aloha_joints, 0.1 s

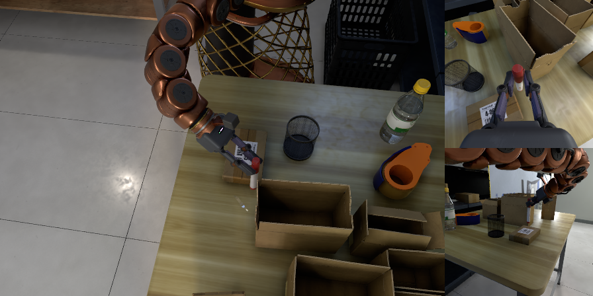R joints 66 28 11 1 54 31 87, 417 -692 154, 82 9 -56, 11 -99 0, 19. Torso joints 560. Camera 631 -1029 891, -34 39 -86, 79 61 -4
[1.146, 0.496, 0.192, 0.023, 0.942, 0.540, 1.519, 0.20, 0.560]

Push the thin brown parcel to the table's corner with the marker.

[1.164, 0.523, 0.182, -0.002, 0.973, 0.551, 1.527, 0.00, 0.560]
